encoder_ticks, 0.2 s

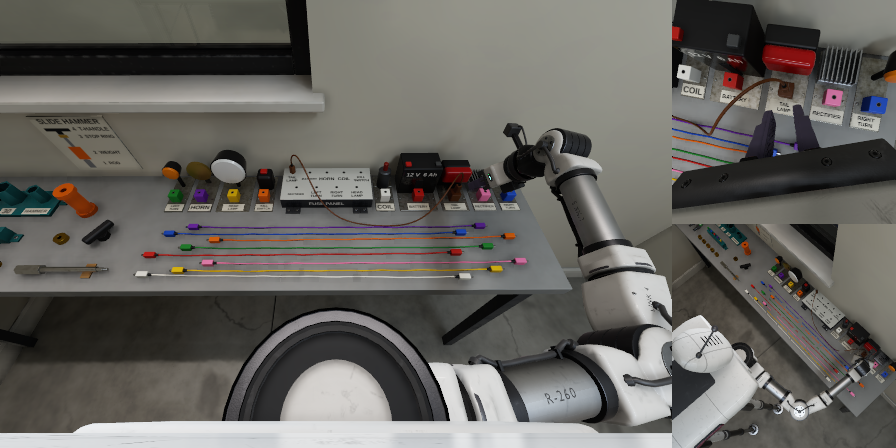R joints 88 80 -84 85 -88 69 152, 743 -374 921, 45 17 -88, 38 -92 1, 24. Torso joints 669. Base. Head 0 55. Camera 242 0 1450, 57 0 -82, 0 -100 0
3050,2955,1096,3018,1043,2836,3776,24,669,0,0,2048,2048,2673

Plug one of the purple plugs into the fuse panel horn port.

2993,3029,1073,2963,1072,2961,3686,24,669,0,0,2048,2047,2673
